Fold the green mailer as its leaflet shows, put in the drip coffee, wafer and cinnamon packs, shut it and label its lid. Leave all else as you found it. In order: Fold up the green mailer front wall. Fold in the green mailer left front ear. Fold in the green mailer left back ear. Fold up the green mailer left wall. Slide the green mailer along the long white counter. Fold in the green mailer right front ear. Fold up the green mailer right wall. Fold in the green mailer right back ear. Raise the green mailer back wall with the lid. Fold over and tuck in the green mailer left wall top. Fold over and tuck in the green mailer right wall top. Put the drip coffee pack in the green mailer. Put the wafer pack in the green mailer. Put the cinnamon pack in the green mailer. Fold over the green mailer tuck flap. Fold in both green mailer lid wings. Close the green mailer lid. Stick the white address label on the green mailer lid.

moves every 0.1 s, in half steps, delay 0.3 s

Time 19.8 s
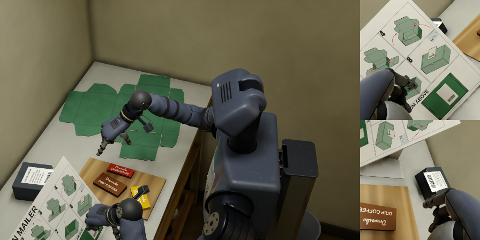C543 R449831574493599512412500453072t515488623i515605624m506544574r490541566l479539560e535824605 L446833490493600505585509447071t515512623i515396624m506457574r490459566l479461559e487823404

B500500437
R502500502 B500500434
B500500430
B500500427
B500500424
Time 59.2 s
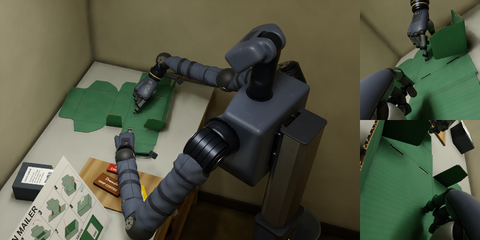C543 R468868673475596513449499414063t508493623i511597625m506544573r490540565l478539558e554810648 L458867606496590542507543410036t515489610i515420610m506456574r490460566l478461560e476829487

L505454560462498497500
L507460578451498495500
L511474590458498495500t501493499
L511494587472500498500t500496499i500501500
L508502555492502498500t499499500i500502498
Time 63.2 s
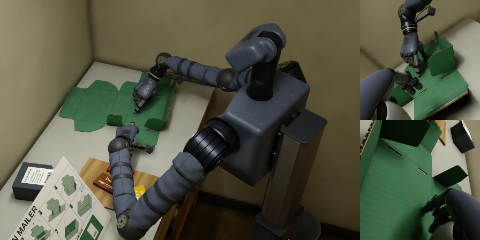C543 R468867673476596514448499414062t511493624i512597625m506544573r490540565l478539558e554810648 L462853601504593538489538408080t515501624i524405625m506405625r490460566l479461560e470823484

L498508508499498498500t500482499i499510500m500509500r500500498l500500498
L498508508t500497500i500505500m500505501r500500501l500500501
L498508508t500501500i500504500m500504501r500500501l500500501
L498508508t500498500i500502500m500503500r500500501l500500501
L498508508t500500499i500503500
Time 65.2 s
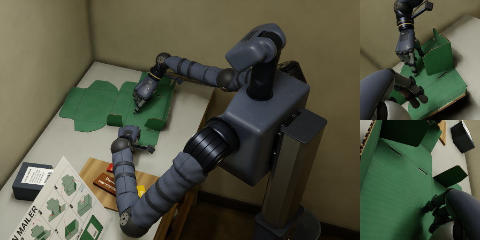C543 R468867673476596514448499414062t511493624i512597625m506544573r490540565l478539558e554810648 L464858606504593537489538408025t515473624i524433625m506432625r490460566l479461560e471826489

Lt500499500i500502500m500502500r500500501l501500500
Lt500495499i499502500m500503500r500500499l501500500
L498502504t501487496i499507498m500507498r500499498l500499498
Lt502478491i498511496m500511495r500500497l500500497
Lt504473486i498514494m499514493r500500497l501500497
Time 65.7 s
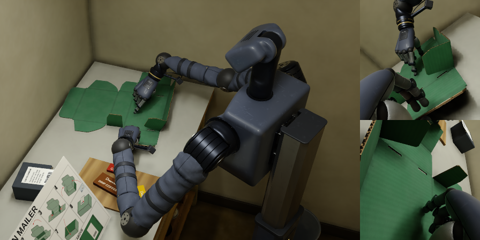C543 R468867673476596514448499414062t511493624i512597625m506544573r490540565l478539558e554810648 L464859606504593538490538408014t515466623i524438625m506437625r490460566l479461559e472827489

Lt504476488i498512495m499512494r500500497l501499498
Lt504476488i499513495m499514494r500500497l501499498
Li499514495m500515493r500500497l500500498
Lt504475487i498515494m500516492l500500498
Lt504474486i497516494m499517492r500499497l500500498
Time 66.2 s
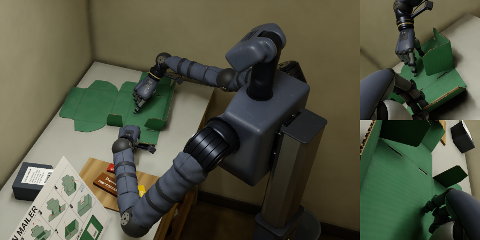C543 R468867673476596514448499414062t511493624i512597625m506544573r490540565l478539558e554810648 L464859606504592538490538408000t515456621i522443623m506442623r490460561l479460555e472827489

hold
Lt503473485l500499498
hold
Lt503472485r499499499
hold
hold
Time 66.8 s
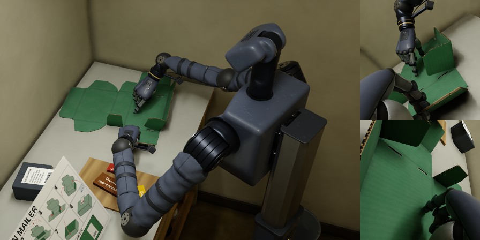C543 R468867673476596514448499414062t511493624i512597625m506544573r490540565l478539558e554810648 L464859607504592538490539408000t516458622i524444624m510443624r490458557l478459551e472827489

L500492510493502500500m495517491r500498499l500499500
L502468528484502501500
L503450544477500501500
L505444553472500502500
L505444557472500502500
L507450563472500502500
L507458570472500502500
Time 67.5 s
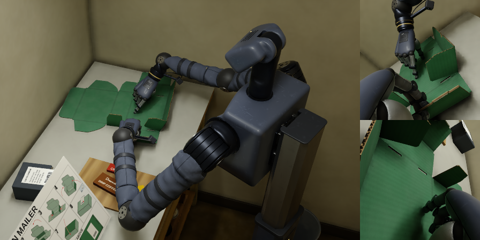C543 R468867673476596514448499414062t511493624i512597625m506544573r490540565l478539558e554810648 L464853611503595530490530405000t516457621i524444624m510444624r490457556l478458551e469826497

L508464575473500504500t505474485
L509472576473500504500
L508482579475500503500t505475486m495517490
L508490579477500501500
L509496576478500503500
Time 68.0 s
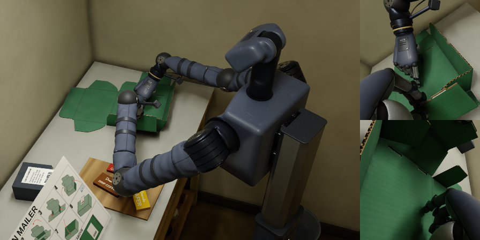C543 R468867673476596514448499414062t511493624i512597625m506544573r490540565l478539558e554810648 L467840626500600504489504401000t516455621i524444624m510444624r490457556l478458551e462818526

L506500559485500503500
L501500530494500502500
L497502502502500499500t503487494i498508497m497510495
L495502482509500499500t501500500i500501500m500501500
L491502470513500498500t500501500i500499500m501499500
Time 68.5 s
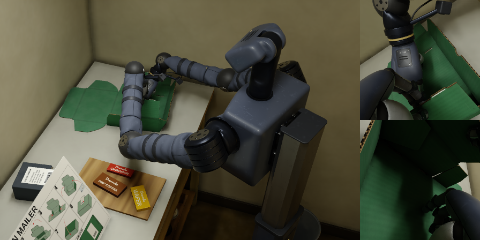C543 R468867673476596514448499414062t511493624i512597625m506544573r490540565l478539558e554810648 L469837644498598482489482402000t516455620i524444624m509443624r490457556l478458551e467804554

L491504465513500498500t500502500i500498500m501498500
L491504462514500495500t500503500i500497500m500497499
L491502462514500495500
L490498464513500498500t500507501i500496500m499496500r500502502l500501502
L488494469515500497500t500508502m498497501r500501504
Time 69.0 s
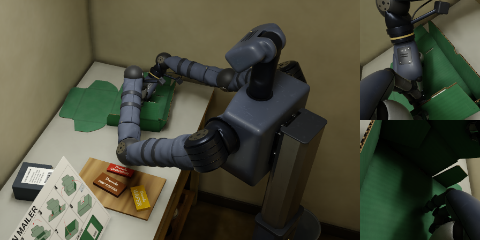C543 R468867673476596514448499414062t511493624i512597625m506544573r490540565l478539558e554810648 L468837638498600492489492401002t516458621i524441625m510441625r490457556l478458551e463811542

L490490475515500497500t499511502i500494500m498494500r500503505l501502506
L493484483516500499500t499509502m499495500r500501506l500501504
L497480502509498503500m499497500r500500504l500500502
L503478532501496512500t500503501r500499503l500500502
L507480556494494516500t500505500i500495500m499496500r500500502
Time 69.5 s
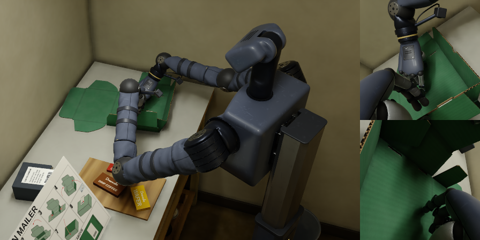C543 R468867673476596514448499414062t511493624i512597625m506544573r490540565l478539558e554810648 L467834629500600505489505401016t516467623i524436625m507436625r490459560l478459554e462815530

L509486566488492518500t500505500
L507494553489492515500r500501501l501500501
L502500528r500501501
hold
Ll500501501
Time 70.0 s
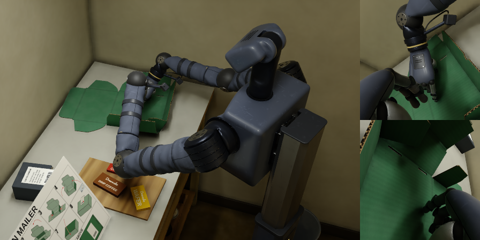C543 R468867673476596514448499414062t511493624i512597625m506544573r490540565l478539558e554810648 L469828639488599504493503400033t515477624i524429625m506429625r490459565l478460558e463810542

hold
hold
hold
L495504506
hold
hold
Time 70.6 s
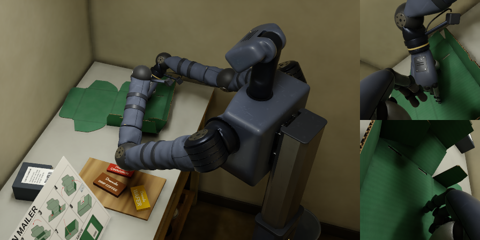C543 R468867673476596514448499414062t511493624i512597625m506544573r490540565l478539558e554810648 L469828640486599503495502400034t515478624i524428625m506429625r490460566l478461559e464810543

hold
R509498499 L512510507504476499500
R516466499498502494500 L528518510507452500500
R518434505497508495500 L541522511510440500500
R523420509495514496500t501504500i501496500m500500501r500500501l501500501 L549518508511436502500t500497500i500503500m500503500
R528428512494520495500t501508501i501492501r500501500 L549520505513434501500t501493499m500502500
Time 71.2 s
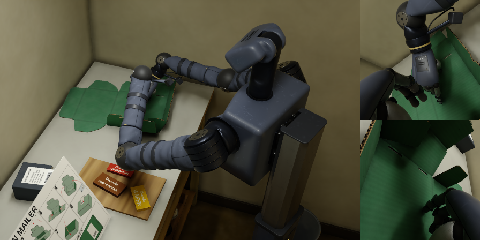C543 R469867672477596514448500414061t512495624i513598625m506544573r490540565l478539558e555811649 L470829641486599503501503400034t515478624i524428625m506429625r490460566l478461559e465811543

R527438515494524492500t500502500i500498500r500500501 L546522507513434501500t500498500
R526442521493528490500t500503500i500496500 L544524508511434502500t501493499i499503500m500503500e548504545
R529446524492530491500t500512500i500487500m500500498r500500498l500500498 L546522510511432502500t501485496i499507498m500508498r500500497l501500498e529478553
R536458528489530491500t500502499i500497498m500500501r499500500l500500501 L543520509511432502500t500498500i500501500m500501500r500499500l501500500e528468558
R540470531489530491500t500502499i500499500m500500501r500500501 L542520508511438502500t499507502i501497501m500497501r500500501l500500501e531464559
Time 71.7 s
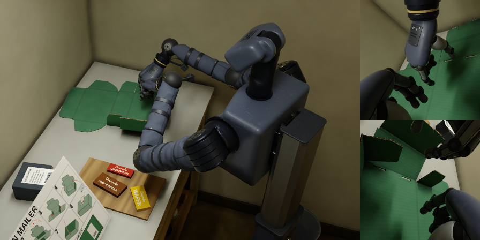C543 R476848675485598513434500425052t515501625i515592626m506544574r490540566l479539559e565810655 L482835644484599504561513422028t515474624i524431625m506431625r490460566l478461559e482820552

R528484520493520493500t500508500i500492498m500500499r500500499l500500499 L528512505506462501500e505458543
R510494508t500497500i500502499m500499500r501500500l500499500 Le474450525
R499502498500500500500t499496498m500500501r500500501l500500501 Lt500502500e460444515
Rt499494498m500500501r500500501l500500501 Le461440514
Le465438517
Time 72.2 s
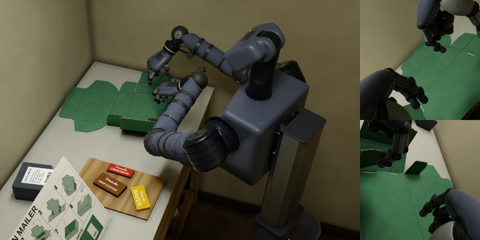C543 R484839682494600507419500442041t515508624i515584625m506544574r490540566l479539559e571809658 L492840646480598504590520461026t515473624i524432625m506432625r490460566l479461560e486812564

R504500502500502500500t501500498i500499495 L504502499500498500500e476440519
R521498517495512496500t501503499i500498500 L517514503504476499500e516464530
R539494532489526495500t501509501i501492500m500500498r500500498l500500499 L529528507509454499500t500498500i500502500m500502500e560500539
R543496534488528493500t500501497i500497494m500500501r499500500l501500500 L528550505507462500500t501495499i499503499m500502499r500500499l500500499e564526526
R536496528491522494500t500501493m500500501 L514566503503482501500t500497500i500503500m500502500r500499500l501500500e542532508
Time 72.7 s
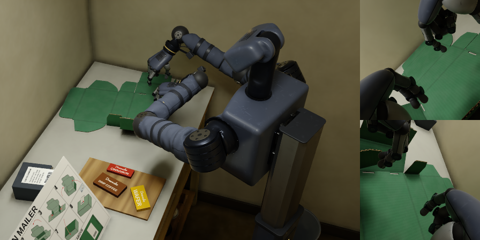C543 R485839682495600507418500443045t515505622i515587621m506544574r490540566l478539559e572809658 L492840645480598504591520464028t515475624i524431626m506431625r490460566l478461560e479795570

R519496516495512496500m500500501r500500501l500500501 L496564501t500496499i500503499m500502499e519526496
R502498503t500506499i500495499m500500499r500500499l500500499 L486546500t501488496i499506498m500506498r500500498l500499498
Rt500500499i500501500m500500499r501500500l501500500 L487524499t500497500i500504500m500504500r500501500l499500500
Rm500499500l501500500 Lr500500501l500500501
R503500501t500497498m500500501r500500501l500500501 Lt499508502m500502501r500500501
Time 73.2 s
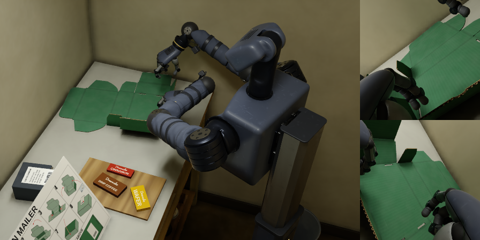C543 R494838689500600500409500459039t515510616i515583616m506544575r490540566l479539559e577809660 L496853647479598503597521486022t515471624i524435625m506434625r490459566l479461560e488801573

Ri500501500 L503500501i500504501m500503501
Li500504500m500504500
Li500506500m500504500
Li500506500m500505500
Li500505500m500504500
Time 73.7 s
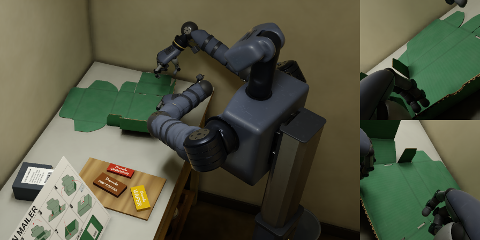C543 R493838689500600500409500459039t515510615i515584616m506543575r490540566l479539560e577809660 L494856647479598503597521486017t515472624i524440626m506440625r490460566l479461560e489802573

Li500505499m500505500
Lm500505500
Lt501487497i498506498m500504498r500500499l500500499
Lt503474492i496512495m499509494r500500497l500500497
Lt504466485i495516492m499513491l501500497
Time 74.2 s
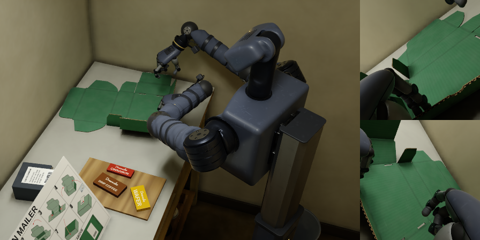C543 R493838689500600500409500459039t515510615i515584616m506544575r490540566l479539560e577809660 L494856647479598503597521486010t515473624i524448625m506447625r490460566l479461560e489802573

Lt504471487i496516492r500500497
Li496517492r500500497l501499498
Lr500500497l500500498
Lr500500497l500500498
Lt504472487m500511494r500500497l500500498
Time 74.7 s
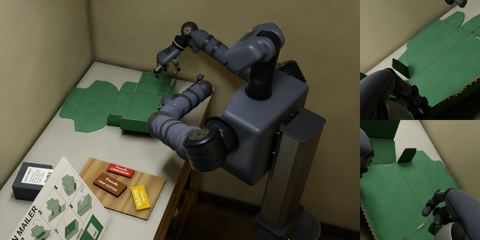C543 R493838689500600500409500459039t515510615i515584616m506544575r490540566l479539560e577809660 L494856647479598503597521486000t515464623i524451624m505451623r490460563l479461557e489802573

hold
L501500497r500499498l500499498
L496502481500508500500
L495502460500518500500
L491502448499524498500r499499499l500499499
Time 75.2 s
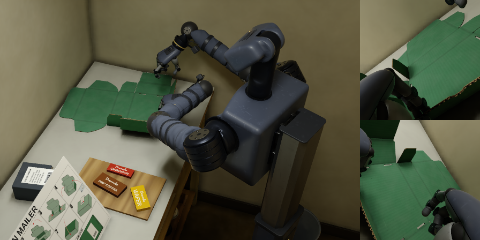C543 R493838689500600500409500459039t515510615i515584616m506544575r490540566l479539560e577809660 L494856647479598503597521486000t515464623i522451625m507451623r491460559l479460553e489802573

L489502445499524498500e444522444
L487502446500524500500e448522441
L485502447498524501500t503472487r500499499l500500499e445508445
L484502448498524501500e444496446
L482504449499524498500
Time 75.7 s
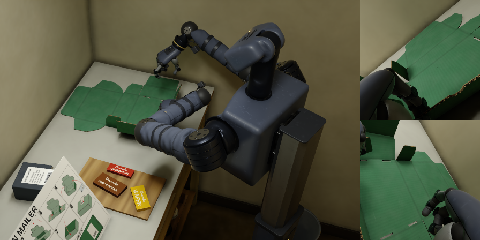C543 R493838689500600500409500459039t515510615i515584616m506544575r490540566l479539560e577809660 L493856637480598507593521471000t515464623i522451625m507451623r490459557l478459552e477805563

L479504449499524498500
L475502449499524498500
L474502452497526499500
L473504453498526501500e453474438
L469504455500524500500
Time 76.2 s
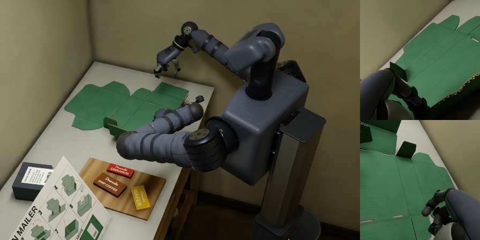C543 R493838689500600500409500459039t515510615i515584616m506544575r490540566l479539560e577809660 L489856624482598511585521451000t515464623i522451625m507452623r490458556l478459551e463805548

L468502457499524498500
L465502456499524498500
L463504457499524498500
L463504460498524501500e470466428
L465502463498524501500e475462435
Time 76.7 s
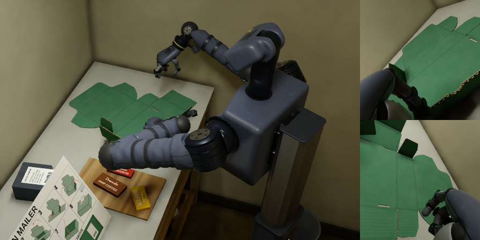C543 R493838689500600500409500459039t515510615i515584616m506544575r490540566l479539560e577809660 L481856611485598515570521432000t515464623i522451625m507452623r490458556l478459551e449797527

L477502477
L492502491499506498500
hold
hold
hold
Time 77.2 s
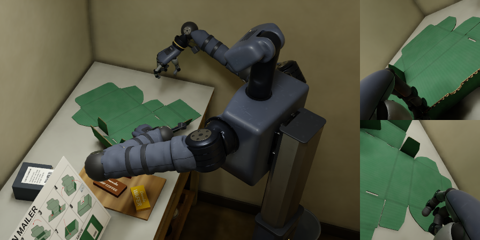C543 R493838689500600500409500459039t515510615i515584616m506544575r490540566l479539560e577809660 L473856602487598517557521421000t515464623i522451625m507452623r490458556l478459551e444791513

Le509526484
Le520554469
Lt502472487i496517491m498509495r500499500e527566462
Le533568463
Le538566467
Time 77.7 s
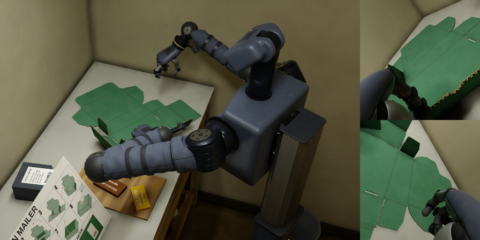C543 R493838689500600500409500459039t515510615i515584616m506544575r490540566l479539560e577809660 L473856602488598517556521420000t515464623i522451625m507452623r490458556l478459551e446796510

Li495515492m497510494e542566469
Le548566472
Le552564474
Le556562479
Lt501472487i496517492m498509495e561562483
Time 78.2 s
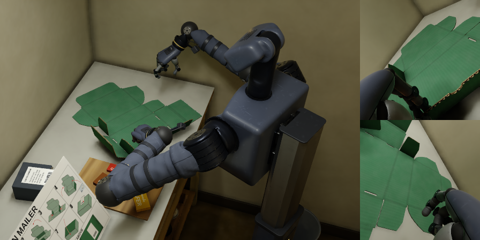C543 R493838689500600500409500459039t515510615i515584616m506544575r490540566l479539560e577809660 L473856602488598517556521420000t516464623i523451625m507452623r490457556l478459551e456813501

Le567560485
Le573558489
Le579556495
Le584554498
Le588550505
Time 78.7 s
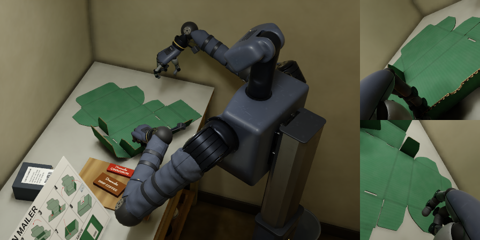C543 R493838689500600500409500459039t515510615i515584616m506544575r490540566l479539560e577809660 L473856602488598517556521420000t516464623i522451625m508452623r490457556l478459551e473829497

Le594546510
L500504500500498500500e584536513
Le550518509
hold
hold
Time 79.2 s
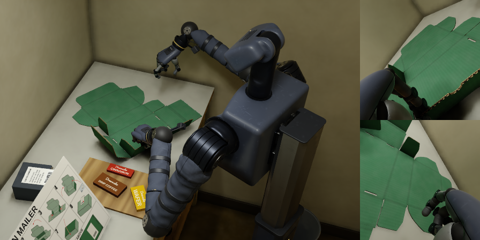C543 R493838689500600500409500459039t515510615i515584616m506544575r490540566l479539560e577809660 L473856602488598517556521420000t515464623i522451625m508452623r490457556l478459551e495841498

hold
L499504498499508498500
L499504498499516498500t500478491i498513494m497508495
L499502498t500492498i499505498m499503499
L499500498498504501500t501501500i501500500m501499500
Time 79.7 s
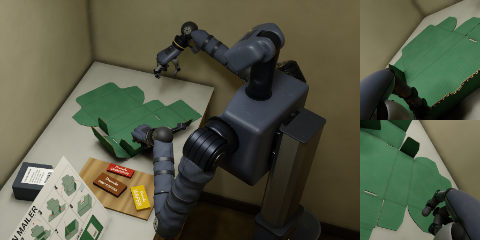C543 R493838689500600500409500459039t515510615i515584616m506544575r490540566l479539560e577809660 L473856602488598518556522420000t515464623i522451625m508452623r490457556l478459551e497842498

Lt502502500i503498500m503497500
R502500496501502502500 L503498501t501503500i501497500m502496500
R514504471500512507500 Lt500503499i500496499m502495500
R528508445499522513500 L502496499t500505500i501489500m501490501r500501502l501501502
R538510421500530517500 L501494497t500508501i501487501m500487501r500500504l501502505
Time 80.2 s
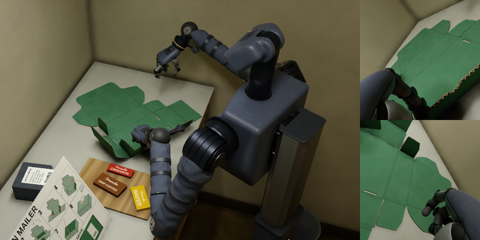C543 R493838689500600500409500459039t515510615i515584616m506544575r490540566l479539560e578810660 L473856602489598518550521416002t515467623i521449625m507450623r490457556l478459551e495841497

R544512409499534520500t500503496i500497496e603568442 L501490497t500504501i502490501m499492501r500501503l500501504
R547514402499534523500t500503500i500497500m500500499r500500499l500500499e603566427 L504474495t500504501i501492500m500493501r500502506l500501502
R544514402499536523500t500509499i501491499m500500497r500500498l500500498e598558416 L507456493500502500500i501495500m498495501l500500502
R544514402497536521500t500501500i500499500m500500499r500501500l501500500e589552403 L507446500500506500500t500502500i501494500m498494500r500501505
R545514399497534521500t500505498i501495497m500500499r500501499l501500499e579548385 L501446509498514501500t500502500m499495500r500500502
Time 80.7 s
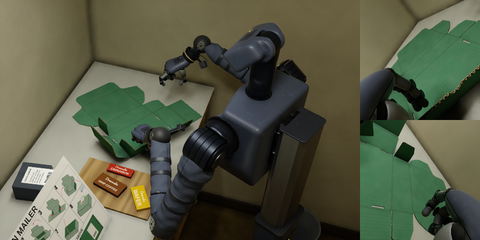C543 R500840673488599501403488480038t515510614i515583615m506544575r490540566l479539560e597823651 L474855602489598518550521416023t515475624i523437625m508437624r490458560l479460555e494841497

R544514402500534522500t500509498i501492497m500500497r500500497l501500497e571544364 L491462526493536505500t500503500i500496500m500496500r500500502l500500502
R544514405500536522500t500511498i501490497r500500497l501500497e562536343 L480480538490558507500t500504500i500496500m500496500
R536512415498532518500t500495500i499505500m500500502r500500502l500500502e550522340 L472492544491570508500m500497500
R529510429497526514500t500490499i499511500m500500504r500500502l500500503 L471496542491572508500t500503500i500497500m500496500l501500501
R519506460500514507500i499510500r500500502l500500502 L471496542491570508500t500503500i500497500
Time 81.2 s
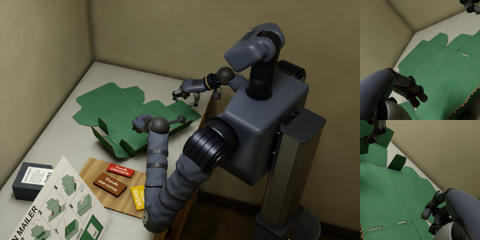C543 R512844647468595507406468512025t515519612i516574612m506544572r490541564l479539558e620837622 L474843604489598517538520410034t515478624i524429625m507429625r490460565l478460557e486838502

R508504487501504502500r500500501l500500501 L472498544491570508500t500504500i500496500m500496500e444450553
L472498548491572508500l500500501e455452565
L472500548491572508500t500504500i500497500m500497500e464450575
L473510542491568508500i500497500m500497500
L477526537493562507500t500504500i500496500m500497500
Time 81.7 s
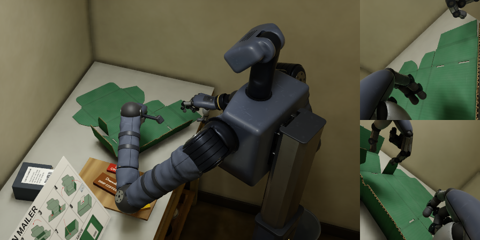C543 R518845632460590514414457530034t515513611i515581611m506544574r490540566l479539559e629839593 L466841616491599514467510406045t515483624i524423625m507423625r490460566l479461559e463821516

L484562526496540505500t500505500i500495500m500496500
L492592513498516504500
L498594504498504501500t500502500
L497572502m500499500
L498554501
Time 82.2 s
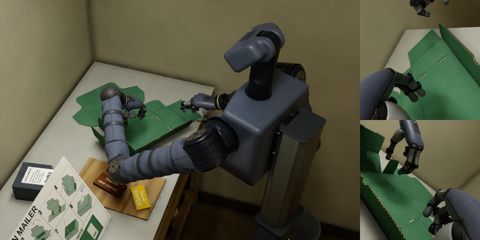C543 R518845633460591514414458529034t515513611i515581611m506544574r490540566l479539560e629839593 L460851626492599511425502434057t515489624i524417625m507418625r490460566l479461560e462815531

L500540500
L500536500
L502534499
L499534496
hold
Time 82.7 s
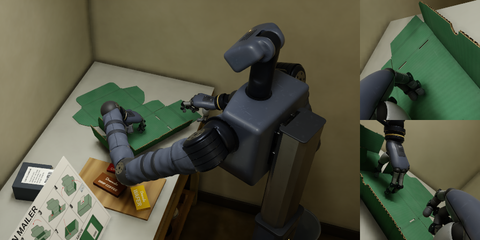C543 R518845632460591514414458529034t515513611i515581611m506544574r490540566l479539560e629839594 L460866626492599511424501435059t515490624i524416625m507416625r490460566l479461560e465818533

L496534498
Lt502498501
Li500497501
Lt502497501
R493502507 Li500496501
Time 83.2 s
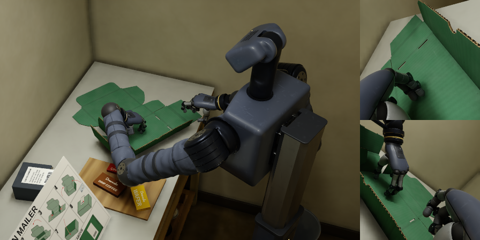C543 R519845632460591514414458529034t515513611i515581611m506544574r490540566l479539560e629839594 L460867626492599512424502435060t514492624i524418625m507416625r490460566l479461560e466818533

R491504508
Lt502497500
R495502506 Li501495500
Lt503496500
Li501495501
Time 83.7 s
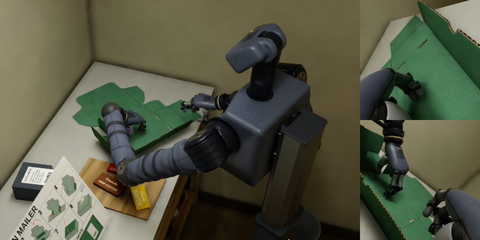C543 R519845632460591514414458529034t515513611i515581611m506544574r490540566l479539560e628839594 L460867626492599512424502435059t514491624i523418625m507416625r490460566l479461560e466818533

R495506506
R486528515500494500500
R476552529499488503500t500498503i500503505 Li500495501
R476564536500490507500t500496506i500504506 Lt503497501
R478564535502494511500t500497504
R470548538502488511500t500498503i500502503
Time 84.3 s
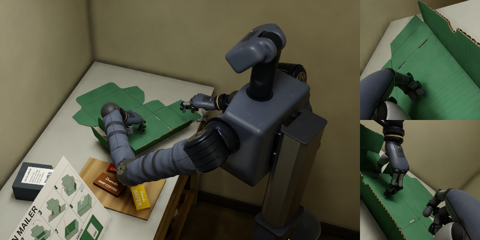C543 R517847633460590513414457528034t515513611i515581611m506544574r490540566l479539560e628839596 L460866626492599513424503435059t515490624i524417626m507416625r490460566l479461560e466818533

R456526542501478509500t500499502
R446504542501468504500 Li501494499
R442490532500458500500t500499501e468440665
R443484522500452500500t499500501e455424661 Lt503497500
R445488511499452498500t499500501e444442616
